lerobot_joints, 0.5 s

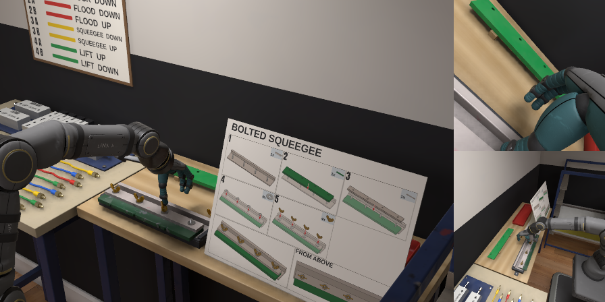R joints -26 17 -28 95 13 33 -7, 572 30 61, 0 0 -100, 100 0 0, 53, tips 12 6 105, 17 72 105, 3 72 105. Torso joints 443. Base. Camera -318 -797 784, 71 54 -45, 59 -80 -2
{"j1.pos": -25.5, "j2.pos": 17.4, "j3.pos": -27.7, "j4.pos": 95.0, "j5.pos": 13.2, "j6.pos": 32.9, "j7.pos": -6.8, "grip.pos": 66, "thumb_x.pos": 11.7, "thumb_y.pos": 6.3, "thumb_z.pos": 104.7, "index_x.pos": 17.3, "index_y.pos": 72.3, "index_z.pos": 105.3, "middle_x.pos": 2.9, "middle_y.pos": 71.8, "middle_z.pos": 105.0, "t1.pos": 443.4, "forward.pos": 0.0, "left.pos": 0.0, "turn_left.pos": 0.0}

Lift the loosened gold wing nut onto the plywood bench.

{"j1.pos": -28.4, "j2.pos": 10.6, "j3.pos": -29.2, "j4.pos": 103.2, "j5.pos": 8.8, "j6.pos": 30.6, "j7.pos": -4.6, "grip.pos": 66, "thumb_x.pos": 12.5, "thumb_y.pos": 6.4, "thumb_z.pos": 104.6, "index_x.pos": 17.3, "index_y.pos": 72.5, "index_z.pos": 105.3, "middle_x.pos": 3.0, "middle_y.pos": 72.0, "middle_z.pos": 105.0, "t1.pos": 443.4, "forward.pos": 0.1, "left.pos": 0.2, "turn_left.pos": 0.0}
